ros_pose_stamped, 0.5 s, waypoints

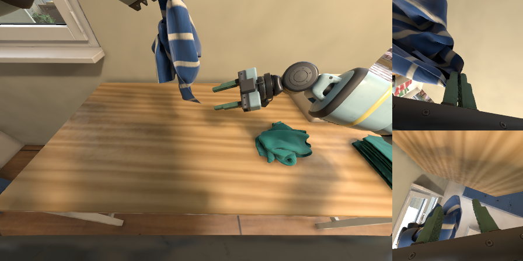R 562 -69 992, 19 89 -41, -85 -7 -53, 51. L 604 67 1231, 83 -37 -42, 51 19 84, 4. Base. Head 0 50. Camera 210 0 1248, 64 0 -77, 0 -100 0
right_pose: {position: {x: 0.5621, y: -0.0691, z: 0.9916}, orientation: {x: -0.704, y: 0.459, z: 0.197, w: 0.505}}
right_gripper: {position: 0.0512}
left_pose: {position: {x: 0.6045, y: 0.0665, z: 1.2306}, orientation: {x: 0.604, y: 0.588, z: 0.201, w: 0.499}}
left_gripper: {position: 0.0037}
base: {forward: 0.0000, left: 0.0000, turn_left: 0.000}
head: {pan: 0.000, tilt: 0.871}

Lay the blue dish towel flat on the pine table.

right_pose: {position: {x: 0.5686, y: -0.0332, z: 0.9738}, orientation: {x: -0.704, y: 0.459, z: 0.197, w: 0.505}}
right_gripper: {position: 0.0481}
left_pose: {position: {x: 0.6044, y: 0.0666, z: 1.2308}, orientation: {x: 0.603, y: 0.588, z: 0.202, w: 0.500}}
left_gripper: {position: 0.0014}
base: {forward: 0.0000, left: -0.0001, turn_left: 0.000}
